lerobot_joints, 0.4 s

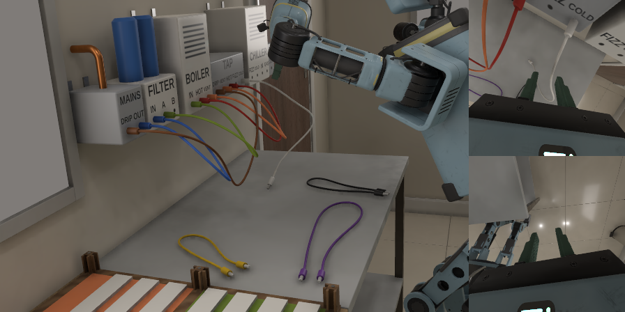R joints 129 76 -88 129 -78 98 -152, 369 -341 230, 0 1 -100, 44 -90 -1, 35. L joints 139 32 -88 92 91 -103 90, 556 184 358, 28 16 -95, 52 -85 1, 35. Torso joints 409. Base. Camera -552 1588 613, 66 -70 -28, -74 -67 -7
{"right_j1.pos": 128.9, "right_j2.pos": 76.5, "right_j3.pos": -88.3, "right_j4.pos": 129.2, "right_j5.pos": -78.5, "right_j6.pos": 98.5, "right_j7.pos": -152.1, "right_grip.pos": 31, "left_j1.pos": 139.2, "left_j2.pos": 31.8, "left_j3.pos": -88.4, "left_j4.pos": 92.2, "left_j5.pos": 90.9, "left_j6.pos": -102.8, "left_j7.pos": 90.3, "left_grip.pos": 31, "t1.pos": 408.9, "forward.pos": 0.0, "left.pos": 0.0, "turn_left.pos": 0.0}

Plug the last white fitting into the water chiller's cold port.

{"right_j1.pos": 128.9, "right_j2.pos": 76.5, "right_j3.pos": -88.3, "right_j4.pos": 129.3, "right_j5.pos": -78.5, "right_j6.pos": 98.4, "right_j7.pos": -152.1, "right_grip.pos": 31, "left_j1.pos": 137.0, "left_j2.pos": 36.6, "left_j3.pos": -90.5, "left_j4.pos": 108.0, "left_j5.pos": 106.0, "left_j6.pos": -97.6, "left_j7.pos": 124.3, "left_grip.pos": 31, "t1.pos": 409.2, "forward.pos": 0.1, "left.pos": 0.0, "turn_left.pos": 0.0}
